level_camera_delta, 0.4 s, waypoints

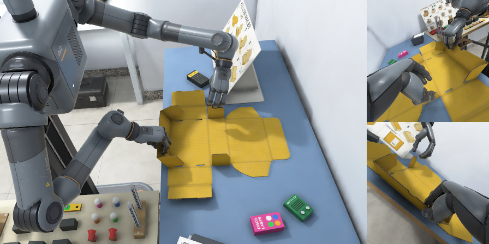R -148 881 718, 19 98 3, 97 -20 12, 0, tips 18 36 123, 24 51 124, 6 51 123, -13 48 121. L 42 826 892, -27 96 0, 1 0 100, 28, tips 16 -25 123, 26 -69 125, 6 -69 125, -15 -69 121. Base. Camera 932, -6 72 69, 100 8 0

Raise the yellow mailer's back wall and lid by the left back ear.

R499503500500500501500t501523490i499485493m500496498r500498499 L500506501500500500499t500500500i500500500m500501500r500500500
